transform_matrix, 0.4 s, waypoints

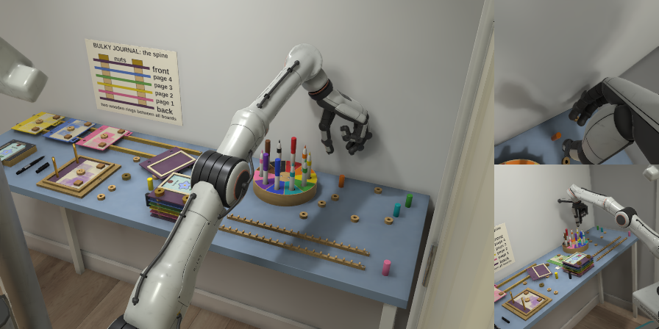R 829 180 135, -1 0 -100, 84 -54 -1, 39, tips 22 36 177, 34 96 178, 9 96 178, -14 57 94, -30 55 85. Base. Camera -168 -559 811, 56 65 -52, 75 -66 0
matrix: 0.541 0.841 -0.010 0.829 0.841 -0.541 0.004 0.180 -0.002 -0.011 -1.000 0.135; gripper: 0.039; thumb: 0.022 0.036 0.177; index: 0.034 0.096 0.178; middle: 0.009 0.096 0.178; ring: -0.014 0.057 0.094; little: -0.030 0.055 0.085
base: 0.000 0.000 0.000

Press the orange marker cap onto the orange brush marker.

matrix: 0.561 0.827 -0.014 0.835 0.827 -0.562 -0.010 0.172 -0.016 -0.006 -1.000 0.089
